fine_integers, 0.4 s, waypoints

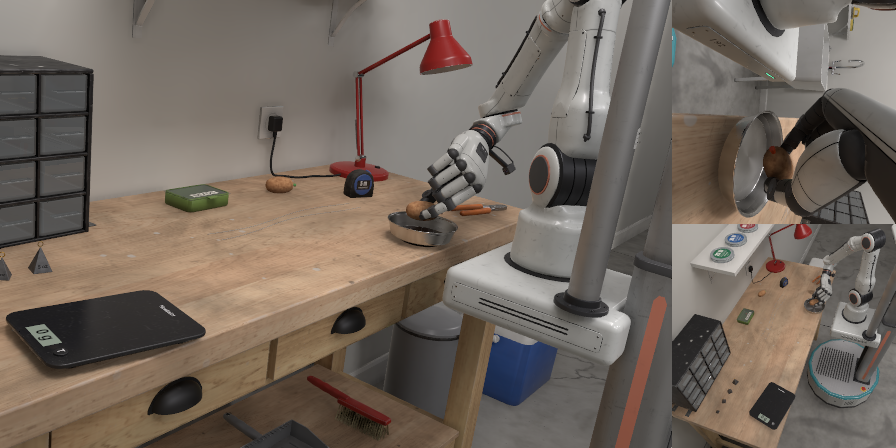R 344 3 71, 53 48 -70, -68 73 -1, 18, tips 22 38 176, 22 92 178, 9 64 89, -14 61 79, -31 59 72. Camera -405 1377 473, 55 -78 -28, -79 -60 12
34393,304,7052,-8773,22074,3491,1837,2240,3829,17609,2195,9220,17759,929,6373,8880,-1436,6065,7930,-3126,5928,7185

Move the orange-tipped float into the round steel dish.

34369,440,6629,-8776,22070,3488,339,2332,4717,17412,2297,8411,17563,926,6376,8870,-1487,6037,7964,-3065,5924,7187
